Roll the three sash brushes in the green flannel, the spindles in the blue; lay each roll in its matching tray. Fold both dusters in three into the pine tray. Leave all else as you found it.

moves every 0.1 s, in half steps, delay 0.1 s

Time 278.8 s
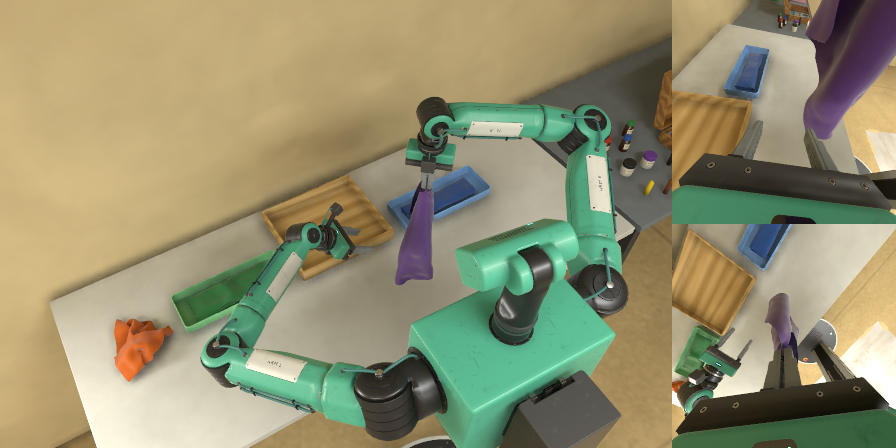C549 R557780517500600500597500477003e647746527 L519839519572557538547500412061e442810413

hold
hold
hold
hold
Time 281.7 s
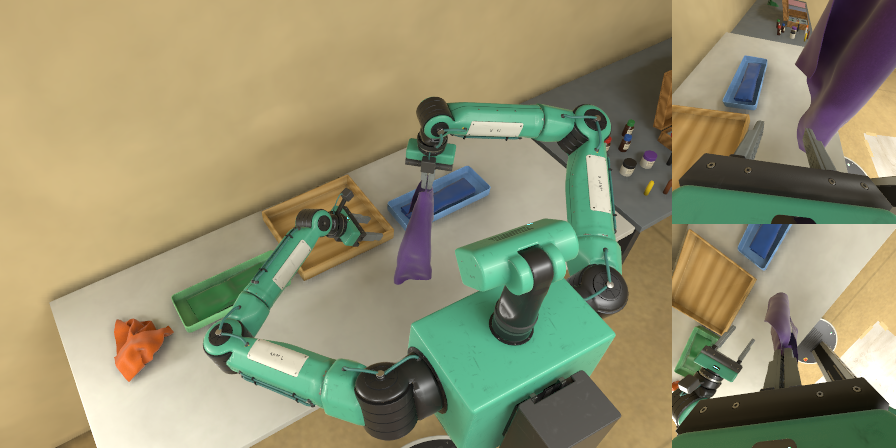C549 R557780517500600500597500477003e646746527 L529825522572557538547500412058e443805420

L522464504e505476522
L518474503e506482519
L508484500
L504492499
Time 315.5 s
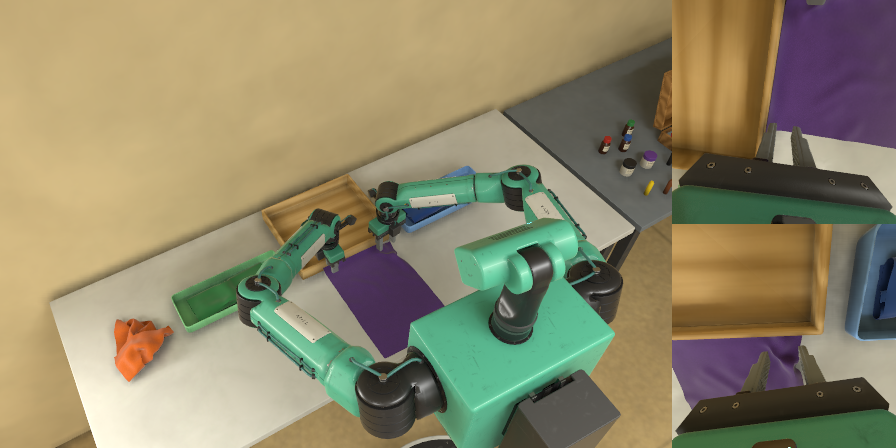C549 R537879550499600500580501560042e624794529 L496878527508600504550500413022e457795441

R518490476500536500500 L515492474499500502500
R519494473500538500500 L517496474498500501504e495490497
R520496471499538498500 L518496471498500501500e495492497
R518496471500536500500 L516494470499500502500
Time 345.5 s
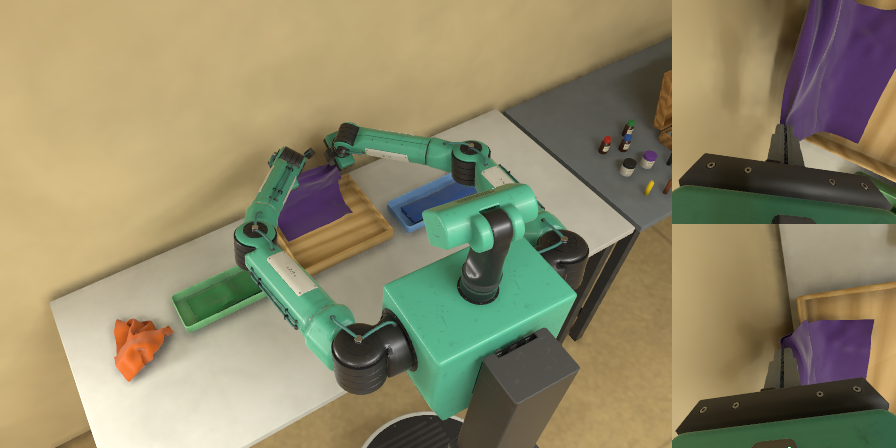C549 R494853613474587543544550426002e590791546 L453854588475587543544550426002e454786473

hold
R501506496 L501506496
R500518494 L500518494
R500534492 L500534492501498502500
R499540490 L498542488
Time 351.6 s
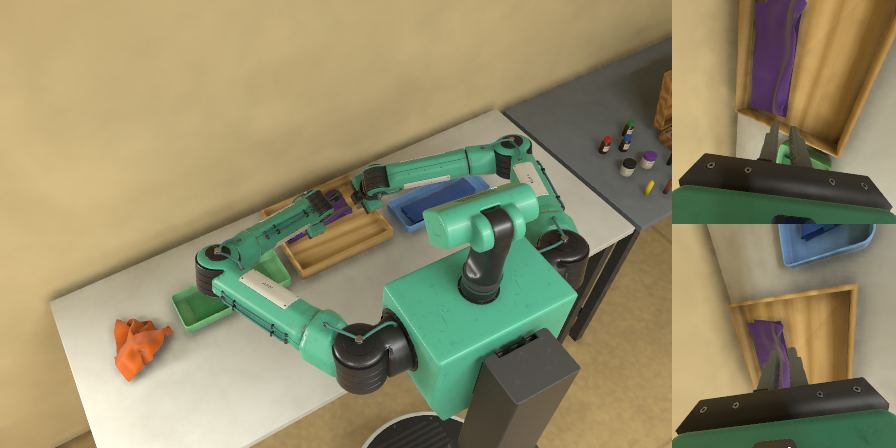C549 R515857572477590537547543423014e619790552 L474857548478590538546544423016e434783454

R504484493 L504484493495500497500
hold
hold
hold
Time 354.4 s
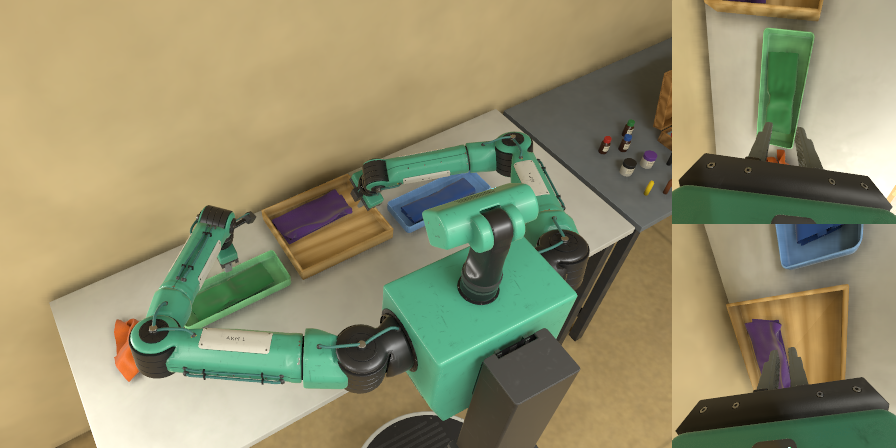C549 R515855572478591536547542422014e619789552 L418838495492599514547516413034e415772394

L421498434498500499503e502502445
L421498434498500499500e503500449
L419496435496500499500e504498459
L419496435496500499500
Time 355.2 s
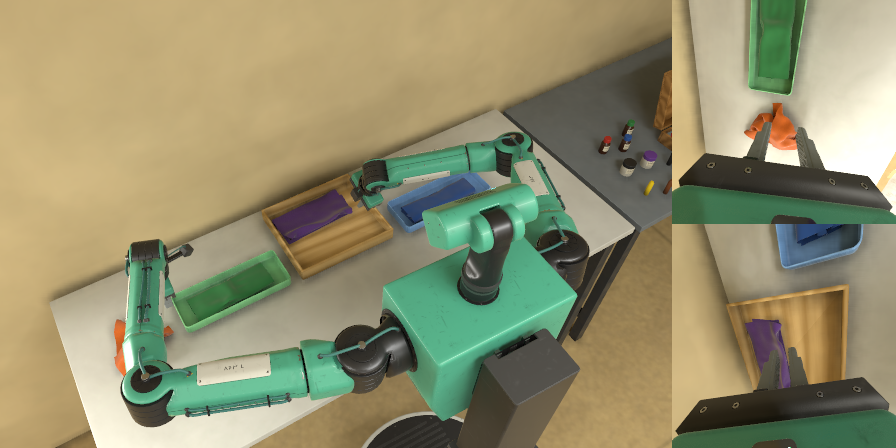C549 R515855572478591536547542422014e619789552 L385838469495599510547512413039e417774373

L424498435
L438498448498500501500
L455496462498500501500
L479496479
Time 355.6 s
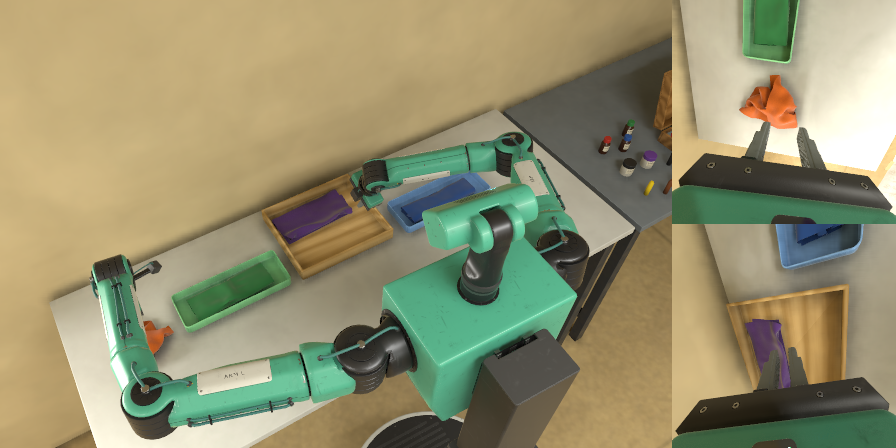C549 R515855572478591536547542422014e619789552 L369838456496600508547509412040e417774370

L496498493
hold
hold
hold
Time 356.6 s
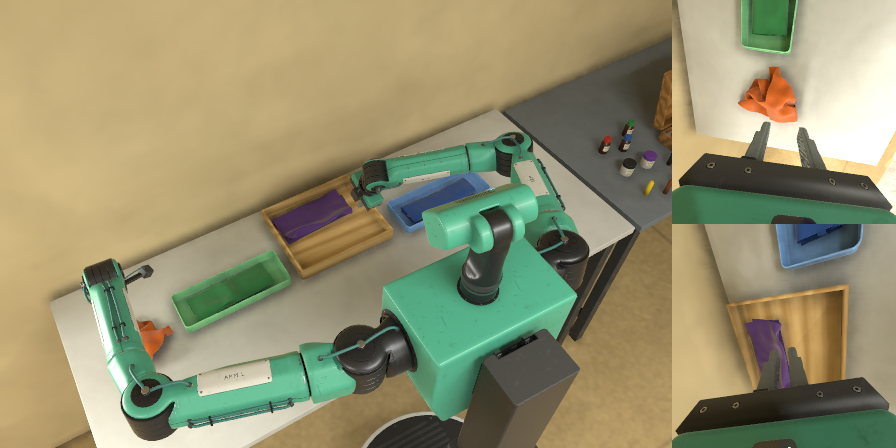C549 R515856572478591536547542422014e619789552 L368838455495600508547509412040e418774370

L493508498500498500500
L480522496500498500503
L467540493502496501500e494502523
L455550491502496501500e494506527
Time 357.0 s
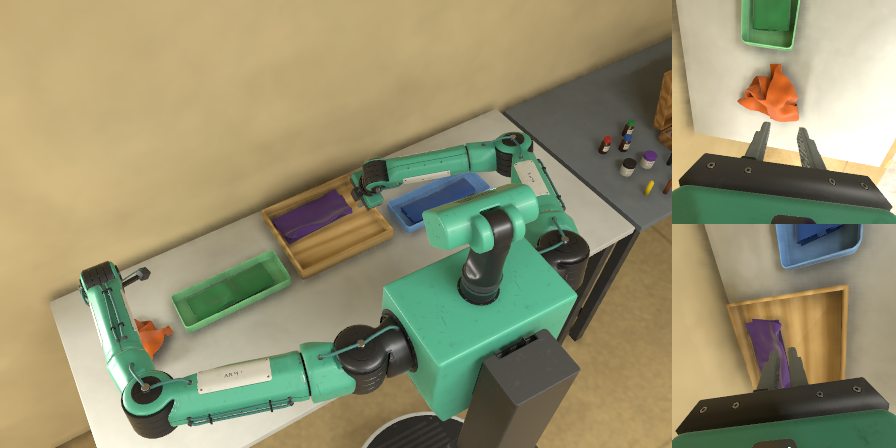C549 R515855572478591536547542422014e619789552 L362845454495599509549510413043e417775372

L451556490502496501500e492510536
L451556490502496501500e493514540
L451554492502494501500
L451554492502494501500
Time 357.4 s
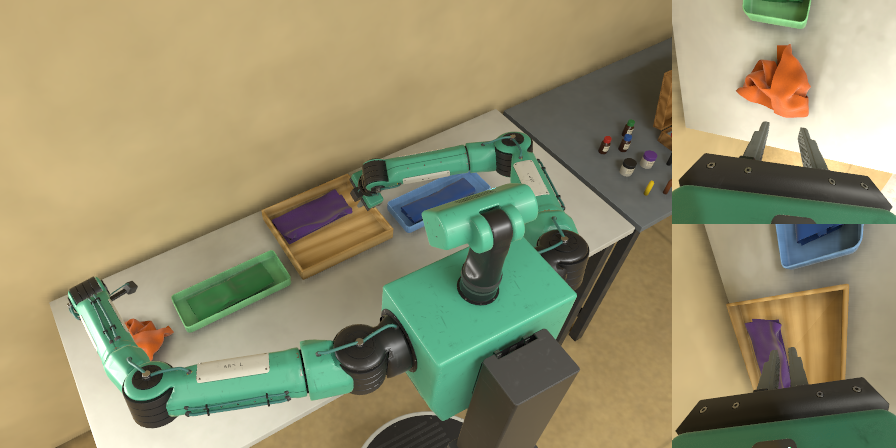C549 R515855572478591536547542422014e619789552 L352856453495599510552511415043e416777379

L451556492502496501503
L453552491503496503500
L460542493503496503500
L473528494
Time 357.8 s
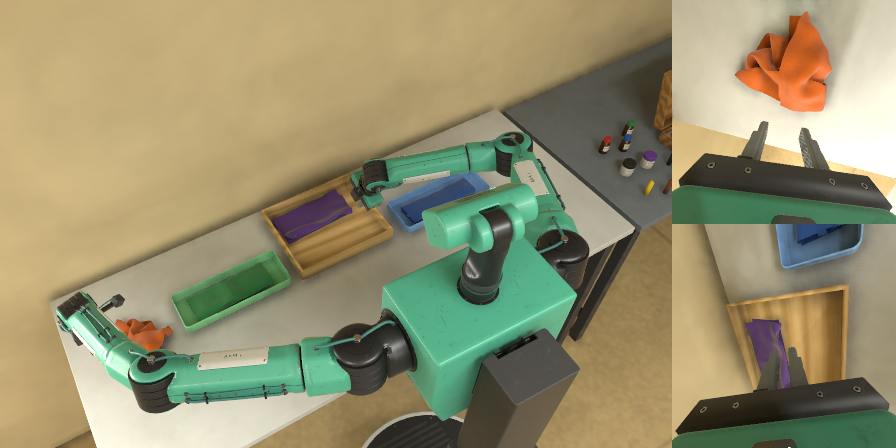C549 R515856572478591536547542422014e619789552 L342867451494599512554513417046e415783388

L488514495
hold
hold
hold
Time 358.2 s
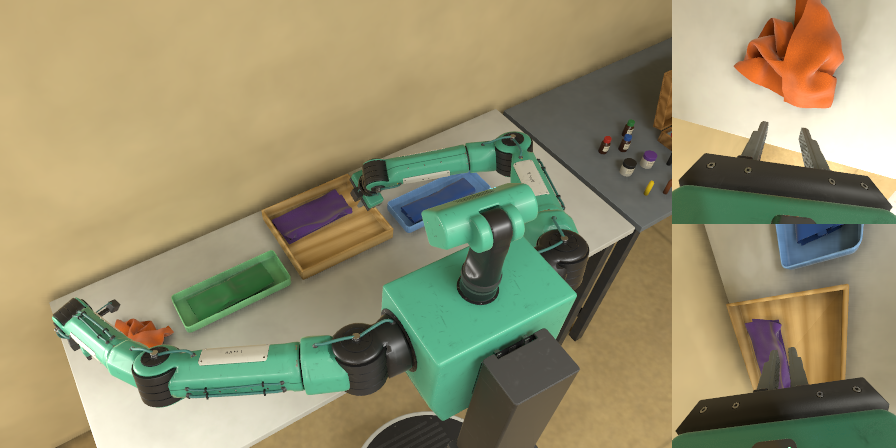C549 R515855572478591536547542422014e619789552 L340870451493599512554514417046e415785390

L504496499500498500500
hold
L504502501500500500500
L509512501498502499500
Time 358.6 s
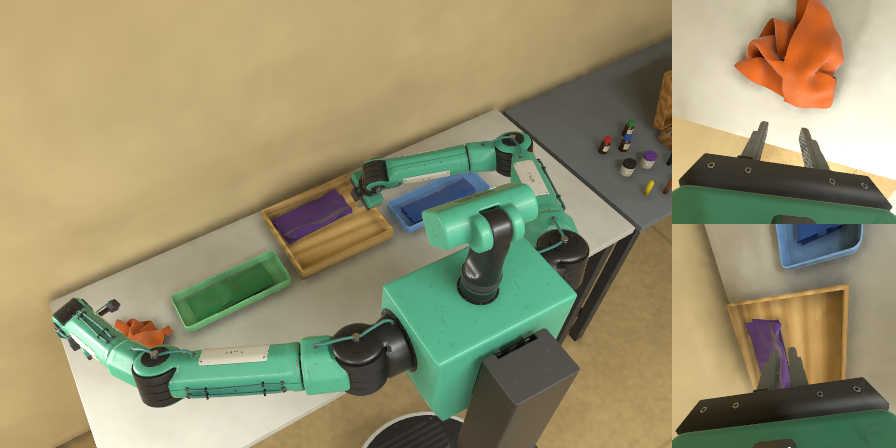C549 R515855572478591536547542422014e619789552 L340870451494599512555513417046e415785391

L516526504495504497496
L523538506491504497500
L527546506488504495494
L527548506488504493500
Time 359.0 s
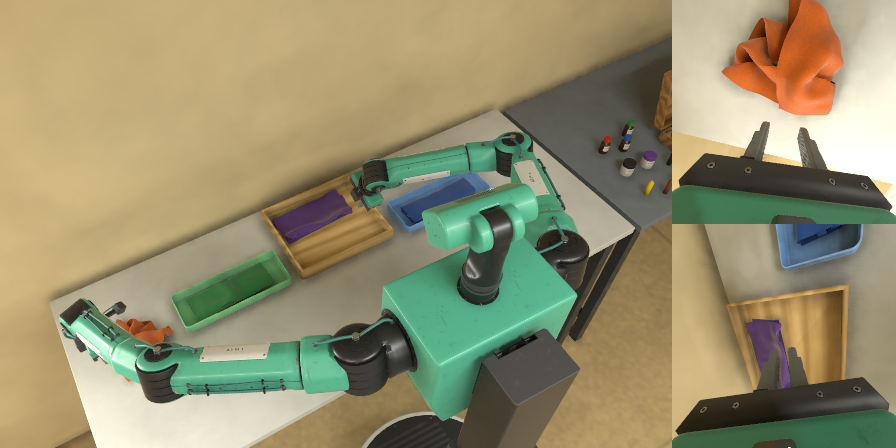C549 R515856572478591536547542422014e619789552 L344879452497600505552506415040e415789396

L522544504490504495500e506526548
L518534503493504496500e508520541
L513518502
hold
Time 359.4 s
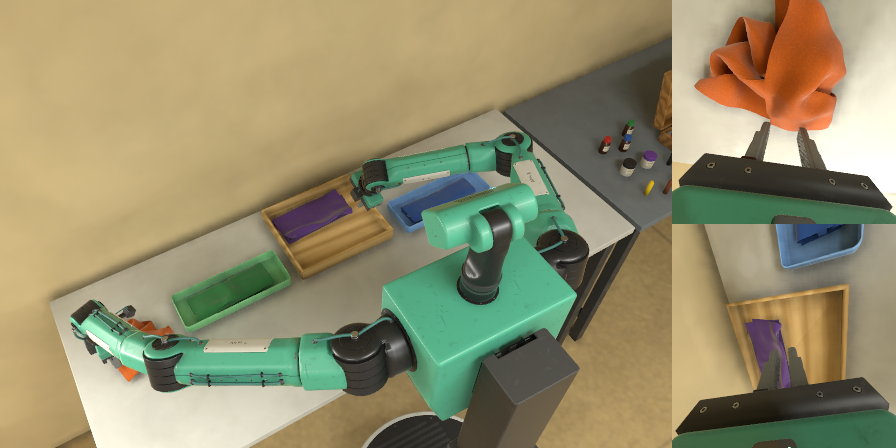C549 R515855572478591536547542422014e619789552 L347886453500600500551500414040e416792402

hold
hold
hold
L501508491
L500516487498500501500
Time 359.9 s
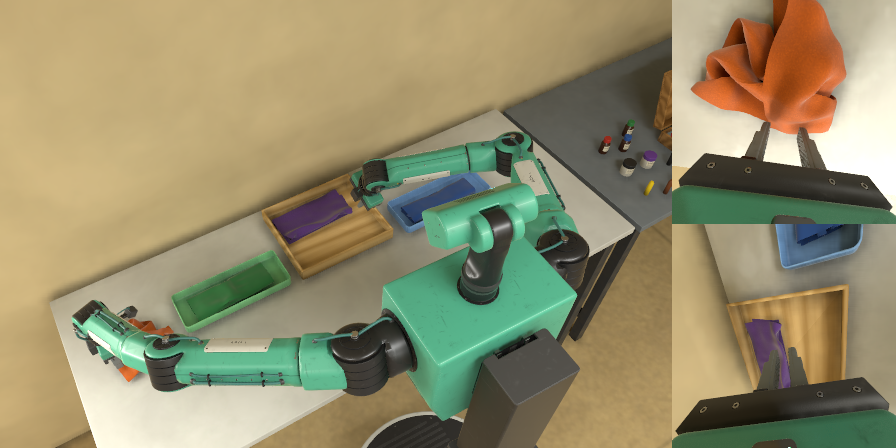C549 R515856572478591536547542422014e619789552 L347886453500600501551500414040e416793402

L501512489
L503502497500500500497
L504496499500500500496
R504498499
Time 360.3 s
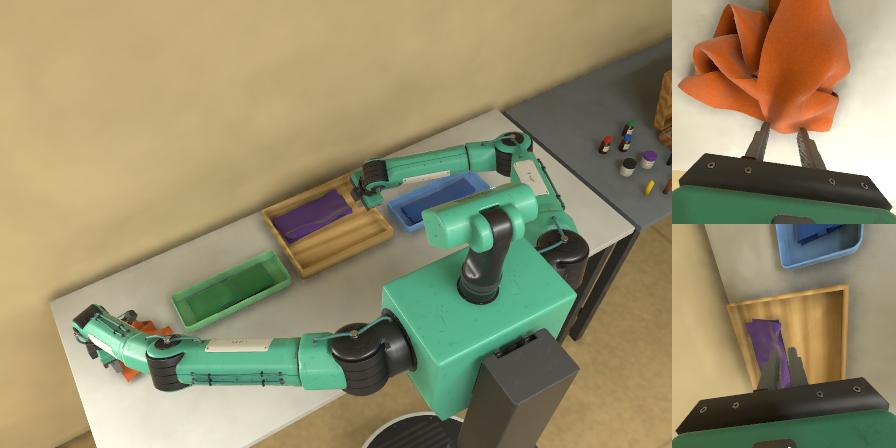C549 R515856572478591536547542422014e619789552 L347889452500600500551500414036e417794403

hold
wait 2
L504500499
L504502499501500502503
L504504499
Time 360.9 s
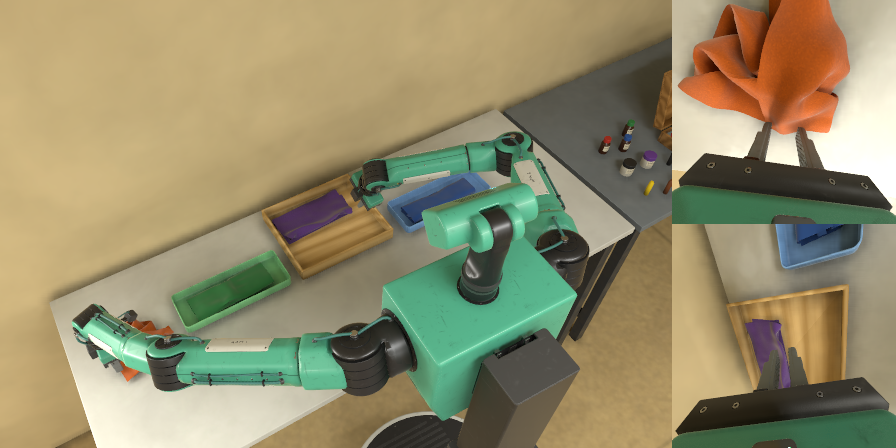C549 R515856572478591536547542422014e619789552 L347890452500600500551500414036e417795403

L506504498500500500500
L504504499500500500497
L504504499
L504496499
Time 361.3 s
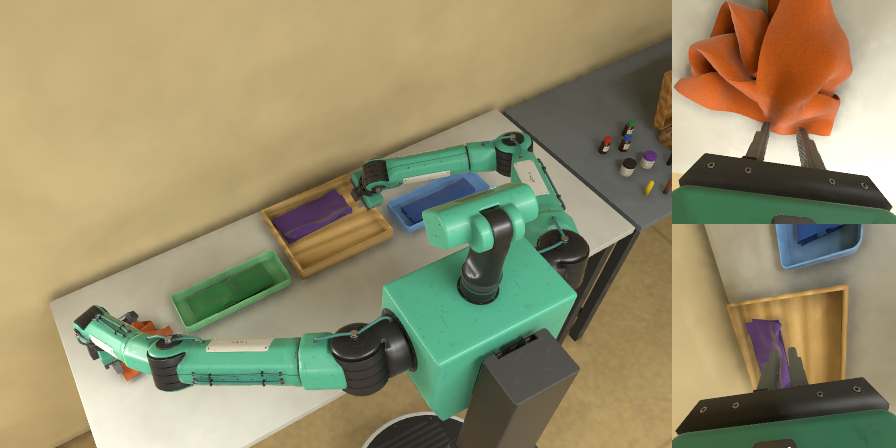C549 R515855572478591536547542422014e619789552 L347891452500600500551500414036e417795403

hold
hold
hold
hold
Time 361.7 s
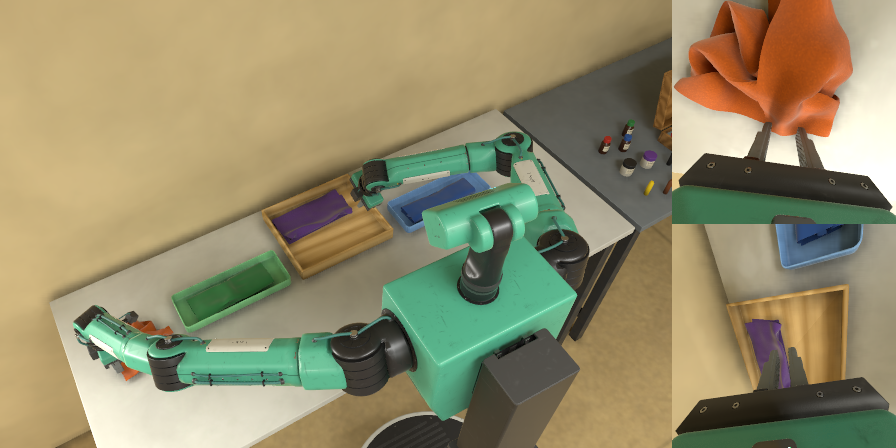C549 R515856572478591536547542422014e619789552 L347890452500600500551500414036e417795403

L504498499500500500503
hold
hold
L504500499500500500497
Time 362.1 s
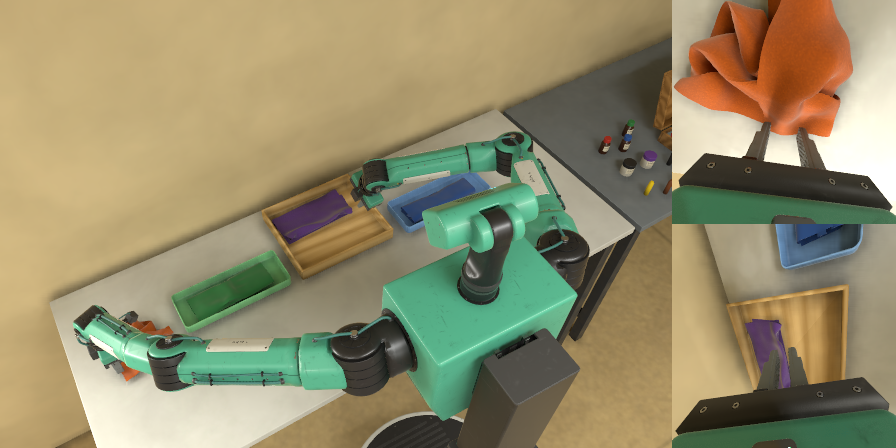C549 R515856572478591536547542422014e619789552 L347890452500600500551500414038e417795403

hold
L504502499
hold
L504500499500500500497
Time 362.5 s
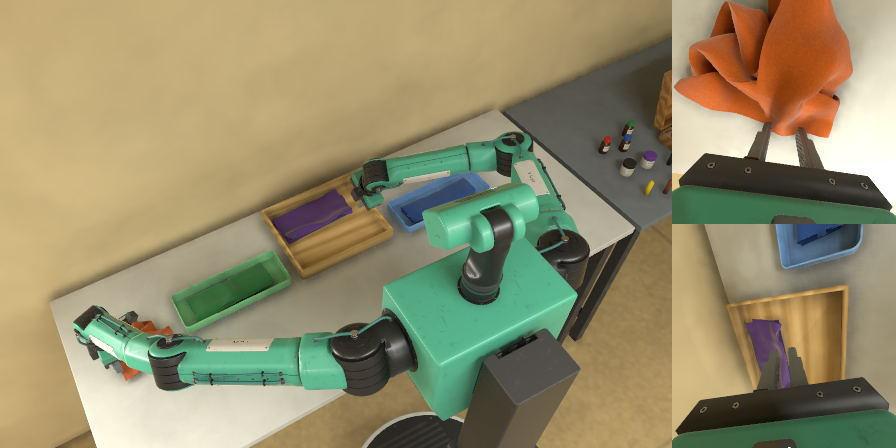C549 R515855572478591536547542422014e619789552 L347891452500600500551500414036e417796404

L503502497500500500496
L503502497500500500497
hold
L503502497500500500494
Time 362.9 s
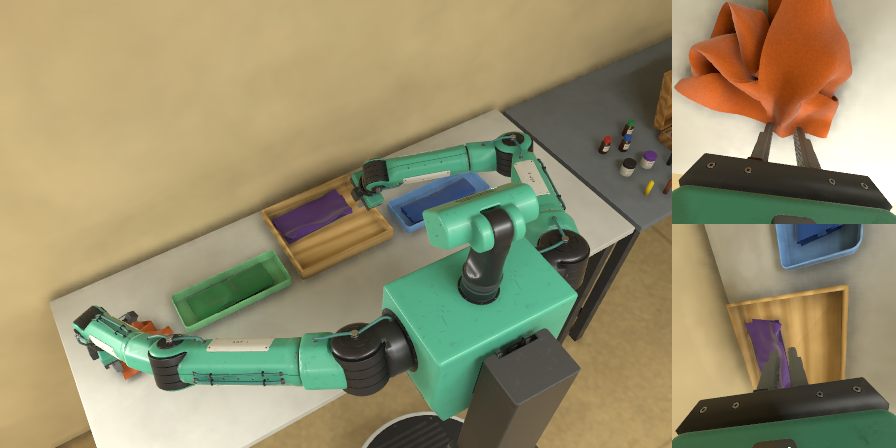C549 R515856572478591536547542422014e619789552 L347891452500600500551500414030e417796404

hold
L503502497499500502495
hold
L504502499500500500494
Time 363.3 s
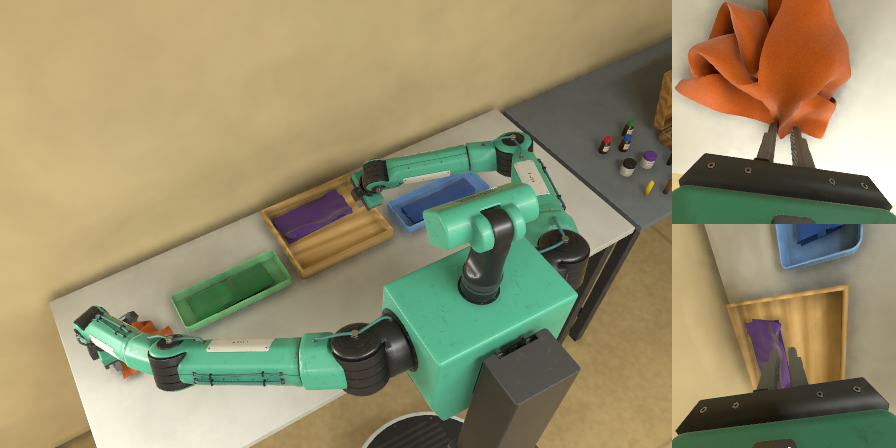C549 R515855572478591536547542422014e619789552 L347891451500600500551500414015e417796403

hold
L504500499500500500495
hold
L502502499501500502497
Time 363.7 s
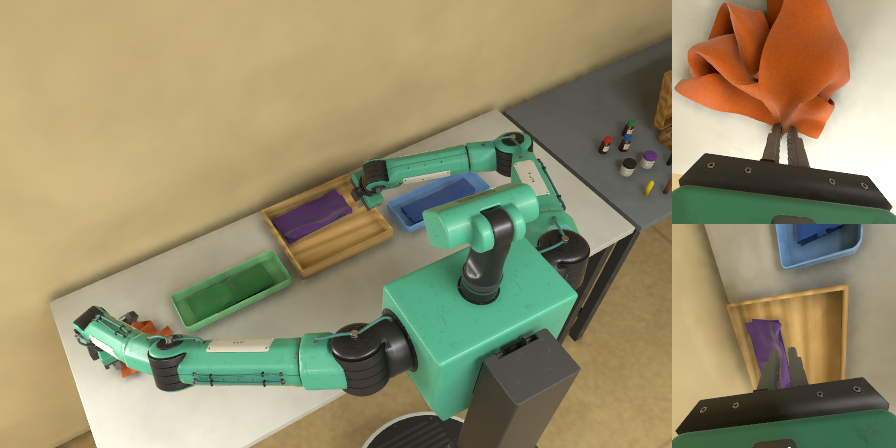C549 R515856572478591536547542422014e619789552 L347891451500600500551500414007e417796403

hold
hold
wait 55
L504488499
L504478499
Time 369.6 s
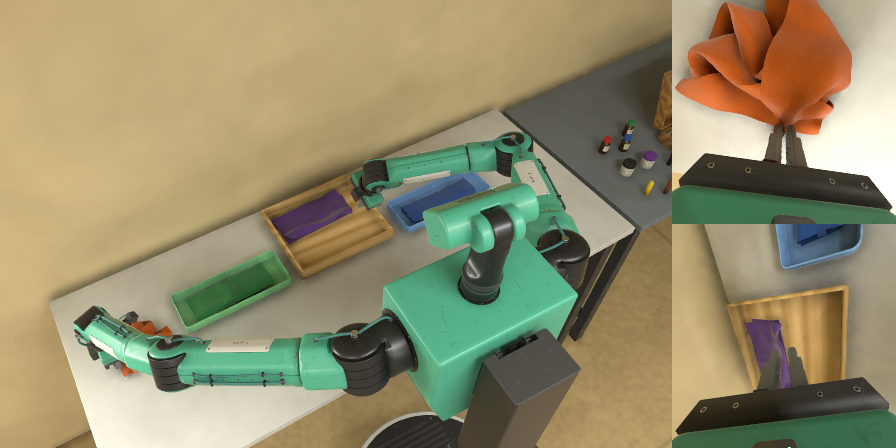C549 R515856572478591536547542422014e619789552 L347889452500600500551500414006e417795403

L506464498498500501495
L507450496
L508442498500502500500
L507444496
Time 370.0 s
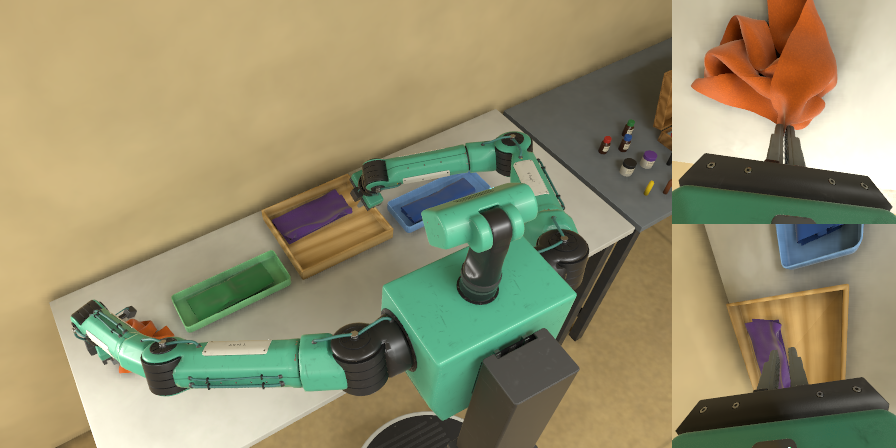C549 R515855572478591536547542422014e619789552 L348880451500600500550500413004e416790397

L510448497
L509446495
L511446495
L512446492e499474482
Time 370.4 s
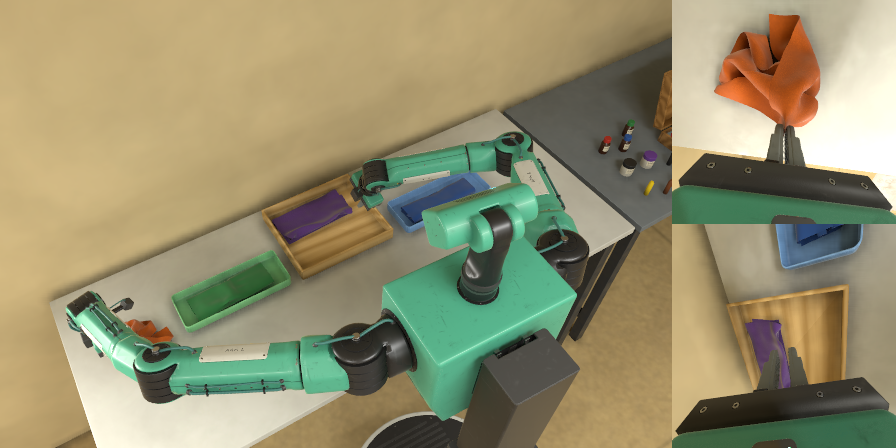C549 R515856572478591536547542422014e619789552 L349871451500600500550500413004e415784391

L513446494e498474486
L513448494
L511458495
L507470496
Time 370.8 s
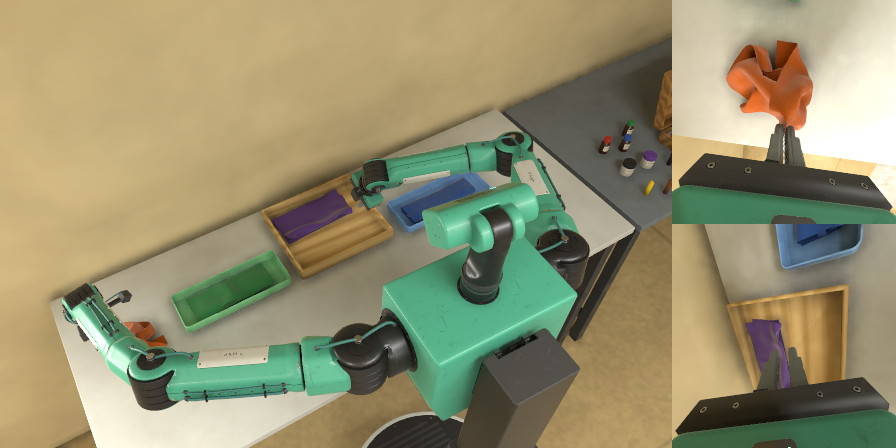C549 R515855572478591536547542422014e619789552 L351861450500600500550500413004e415779386

L506484498
L504492499
hold
hold
hold
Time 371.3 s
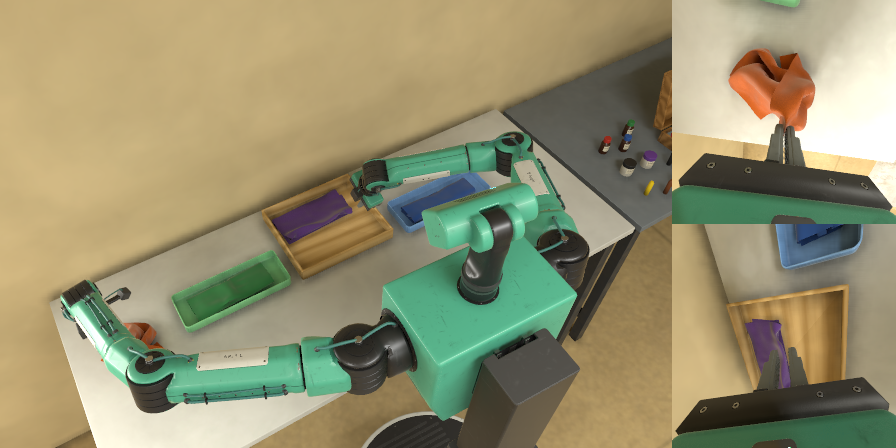C549 R515856572478591536547542422014e619789552 L351859449500600500550500413004e415779385

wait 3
R507492496497500503504 L508478500
R512484490492500507507 L513454500
R517476487488500510500 L521428500
R520472483485500513504 L527410498
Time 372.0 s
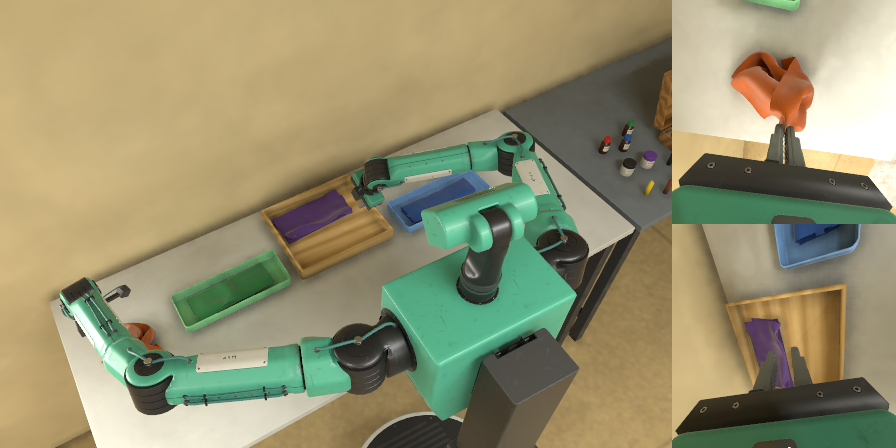C549 R516854571475591532546540421021e623788553 L352853450500600500550500413004e415776382

R522468483483500513500 L527402500
R522468483481500514503 L525402501
R519468482481500514500 L526404503e502476493
R519470482481500514503 L527404500e502474493
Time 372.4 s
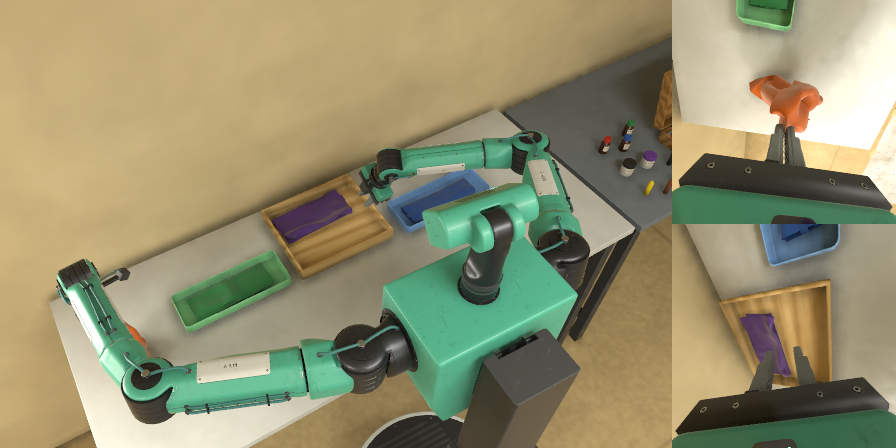C549 R520847568466592521542535416028e633788552 L357833450500600500550500413004e416772376

R519468482483500513500 L530404501
R521468481483500513504 L535406504500498500500
R521466481481498514500 L545412509
R522468483481498514503 L554420513
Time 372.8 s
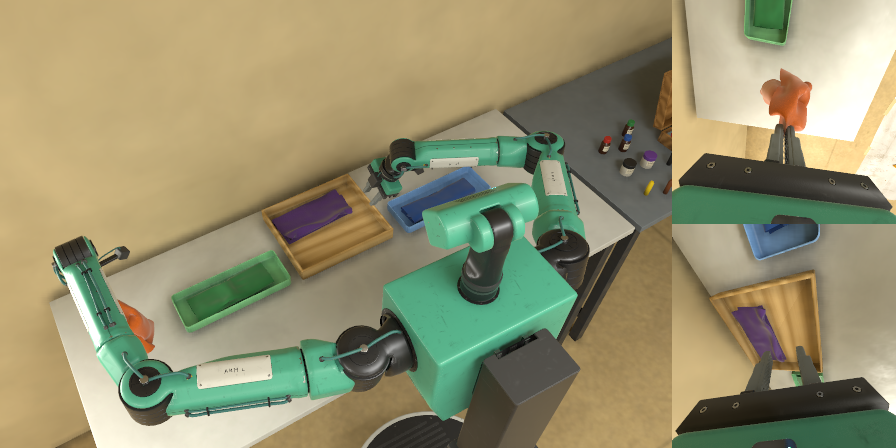C549 R524841564457590510539528412035e642788551 L363813451499600500551500414004e417768374

R523468480483500513500 L567428519499502498500
R523470478483500513500 L575436525
R521472479483498513500 L582448527500502500500e501484504
R519474482484498515503 L587458530
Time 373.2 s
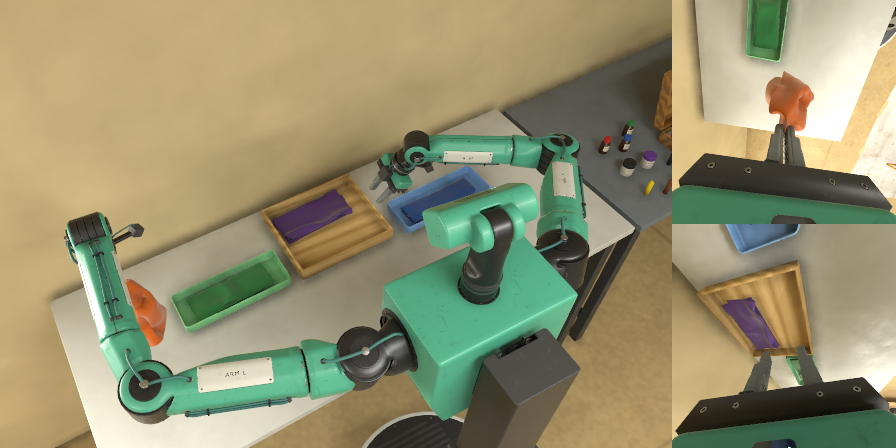C549 R529833560447585497538520409038e650789549 L379798456499600500550500413004e417765373

R516476483484498517500 L589464531499502498500
R516480483486496517500 L590466533
R514480483486494517500 L588466534502502499500
R516480483487496519500 L590470535502502499500
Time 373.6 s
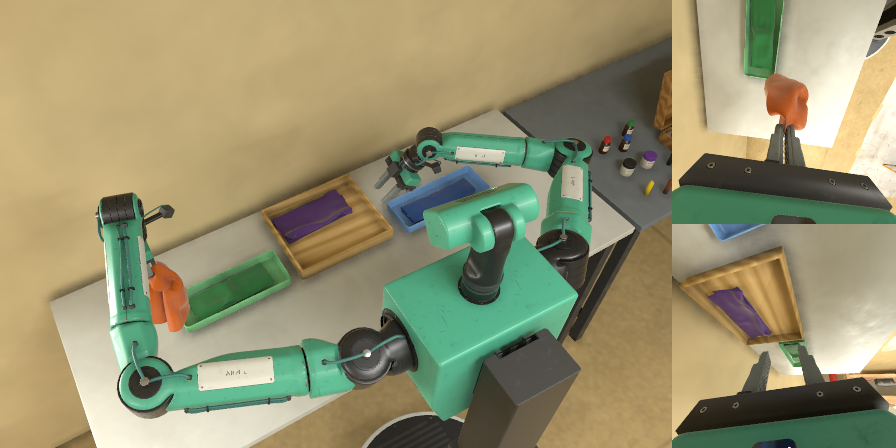C549 R531830557439578488538515409041e657791547 L395792462500600500549500413004e417763376

R516478483487496519500 L590474535e497482532
R518478482488496516503 L591478537499502498500e498478534
R516480483488496516500 L589482538e498480540
R515480481487496519500 L591486539e498480549
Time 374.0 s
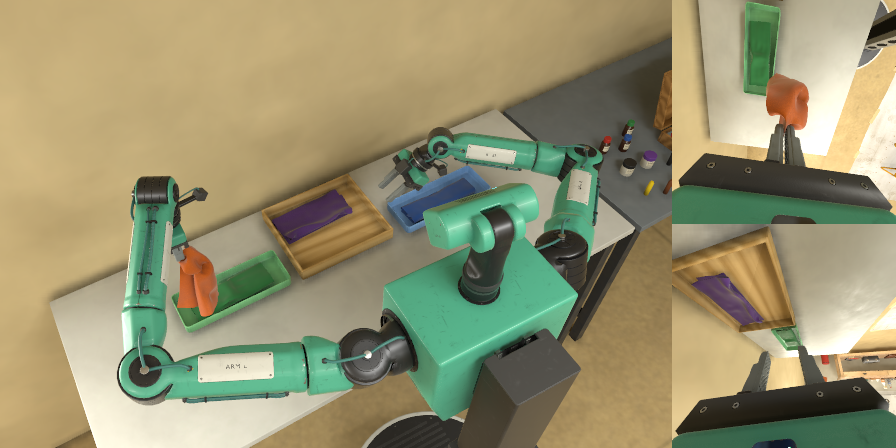C549 R535825553429567478539511409044e664794544 L416787471500600500548500412004e416760382

R517480480487496519500 L590492541e499482551
R517478480487494519500 L588494542e500480556
R517480480487494519500 L588496542e503476558
R518480482486496517503 L589498544
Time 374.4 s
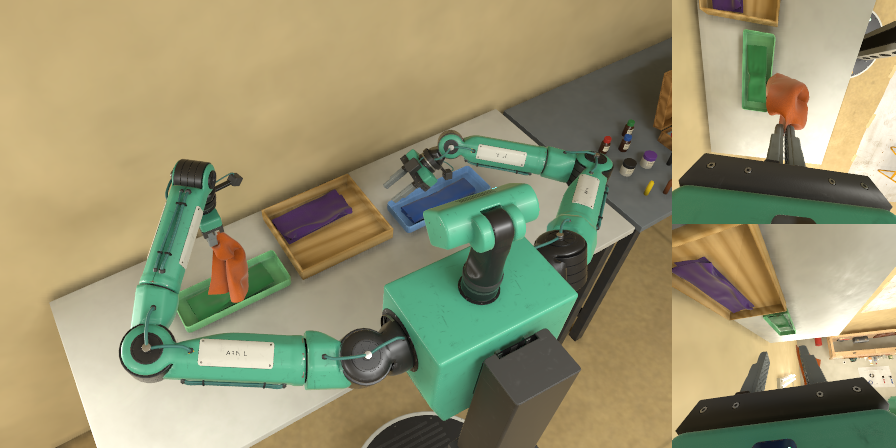C549 R538821549422555469541508409044e670797540 L435786481500600500548500412004e416755392

R517480480486496517500 L591498543
R518478482487496519500 L589498544
R515478481487496519500 L588498542
R517478480486496517500 L588500542e516476574
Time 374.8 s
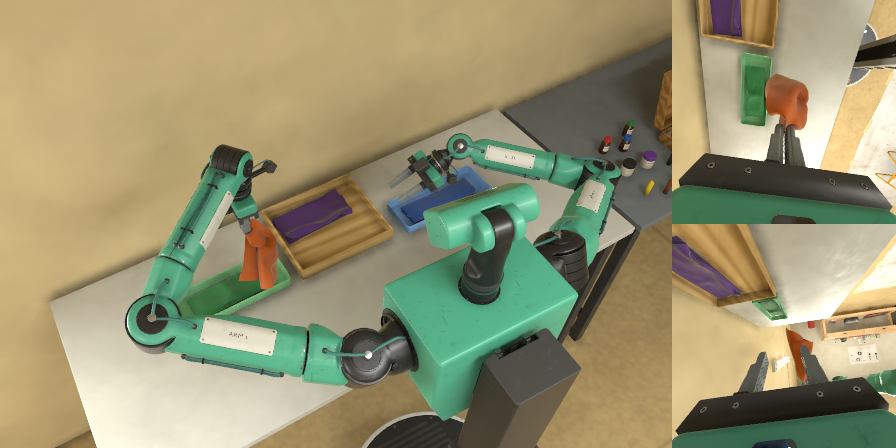C549 R541817546417541463543504410047e675801536 L453786490500600500548500412004e418751406

R517478480488494516500 L588498542e521474575
R517478480489494518503 L588498542e523478577
R517478480487496519500 L588498542e528480579
R518480482486496517500 L584498541e533480580
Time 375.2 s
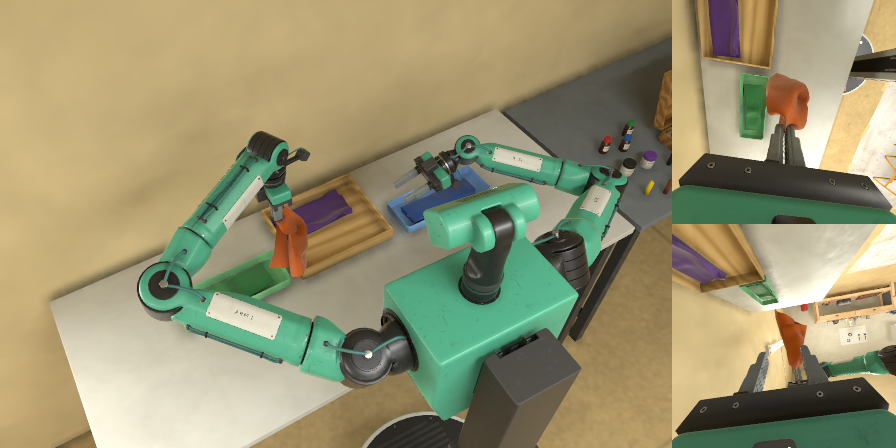C549 R545812542414527456546502411050e679804532 L472786500500600500548500412004e423746422

R514484485490496514500 L569498533e528484565
R509486489493498511500 L549498523
R503490491 L526498509
R500496494
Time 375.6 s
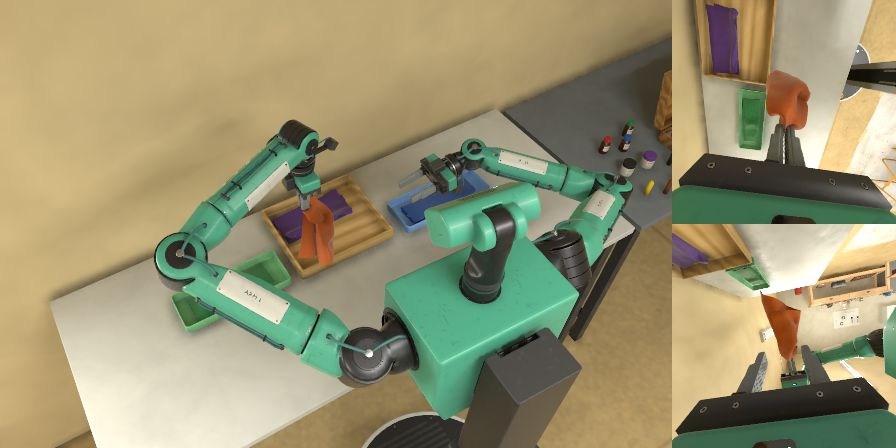C549 R547810540413518454547500412050e681806530 L483786506500600500548500412004e427743432

L499498496
hold
hold
hold
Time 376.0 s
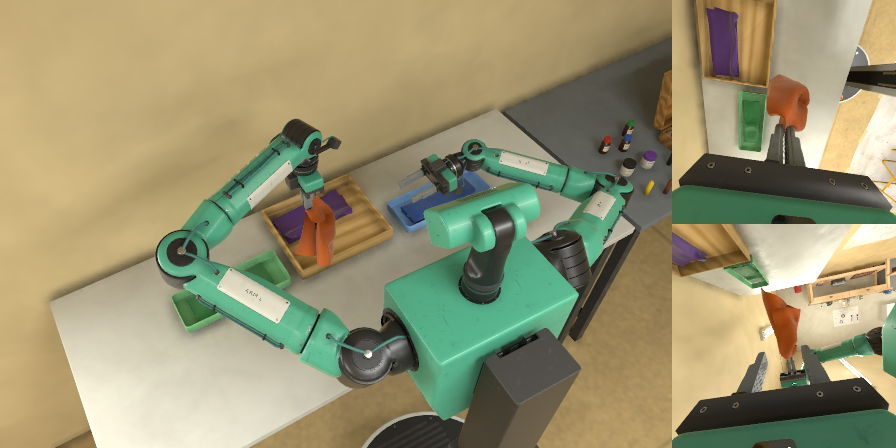C549 R547810540413518454547500412050e681806530 L483786506500600500548500412004e427743432

L499500496
hold
hold
L499498496
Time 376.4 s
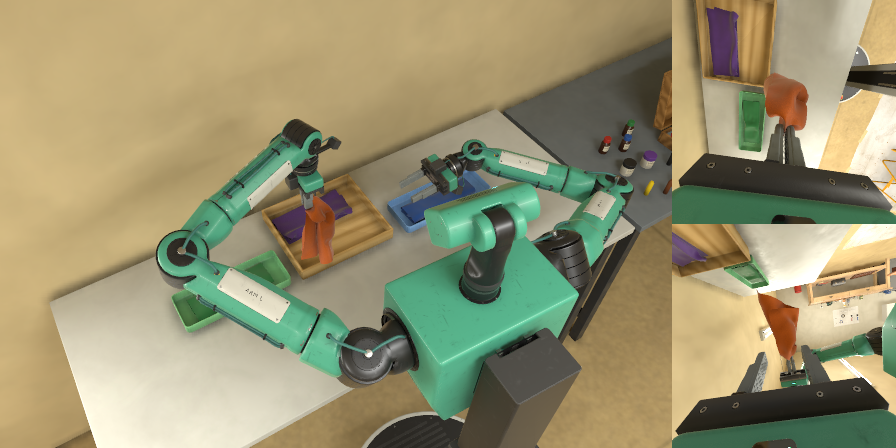C549 R547810540413518454547500412050e681806530 L483786506500600500548500412004e427744432

hold
hold
hold
B492500500
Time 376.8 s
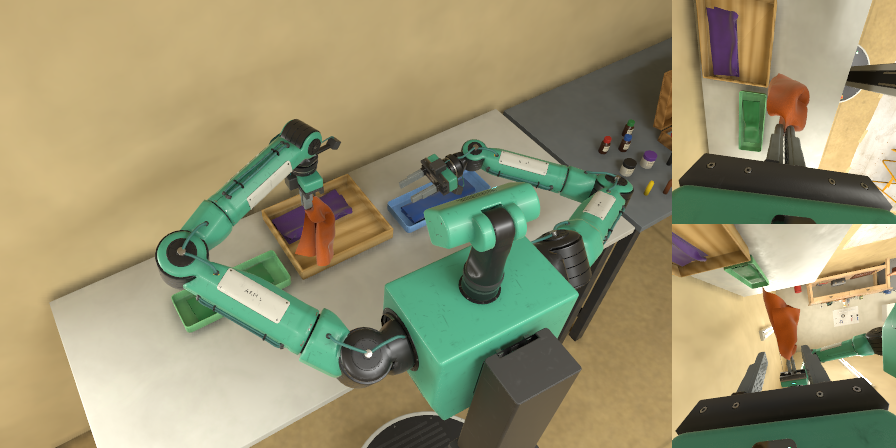C549 R547810540413518454547500412050e681806530 L483786506500600500548500412004e427744432

B477500500
B461500500
B452500500
B452500500
